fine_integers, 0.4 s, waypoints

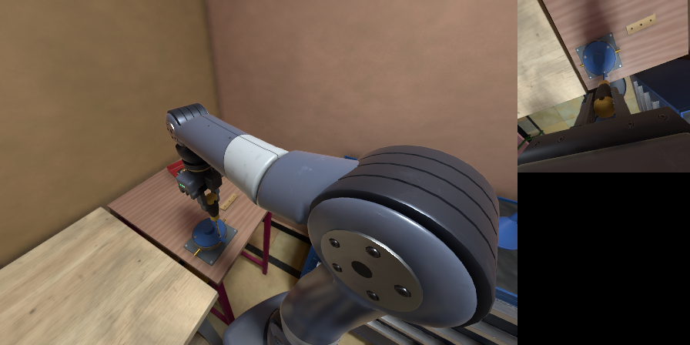R 372 114 237, 1 0 -100, 54 -84 1, 31. Base. Camera 19 121 612, 71 -30 -64, -39 -92 0
37155,11416,23724,30075,8878,122,3057,0,0,0

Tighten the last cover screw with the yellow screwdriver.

37085,11303,23742,22543,21755,87,2112,3,-1,0
